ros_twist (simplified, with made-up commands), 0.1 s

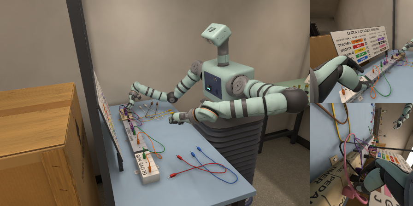R 594 -348 891, 71 3 -70, 0 100 4, 12, tips 14 23 104, 13 59 106, 5 37 61. L 442 242 1058, 0 -64 -77, -95 25 -21, 17, tips 13 -19 104, 12 -60 105, 5 -36 63. Base. Camera 761 1030 1535, -25 -88 -40, -95 29 -5

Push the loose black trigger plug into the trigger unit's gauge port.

right_twist: {linear: {x: -0.010, y: 0.000, z: 0.021}, angular: {x: 0.00, y: 0.00, z: 0.00}}
right_gripper: {position: 0.022}
right_thumb: {thumb_x: 0.000, thumb_y: 0.000, thumb_z: 0.000}
right_index: {index_x: 0.000, index_y: 0.000, index_z: 0.000}
right_middle: {middle_x: 0.000, middle_y: 0.000, middle_z: 0.000}
left_twist: {linear: {x: 0.001, y: 0.003, z: -0.001}, angular: {x: 0.00, y: 0.00, z: 0.00}}
left_gripper: {position: 0.017}
left_thumb: {thumb_x: 0.000, thumb_y: 0.000, thumb_z: 0.000}
left_index: {index_x: 0.000, index_y: 0.000, index_z: 0.000}
left_middle: {middle_x: 0.000, middle_y: 0.000, middle_z: 0.000}
cmd_vel: {linear: {x: 0.000, y: 0.000}, angular: {z: 0.00}}
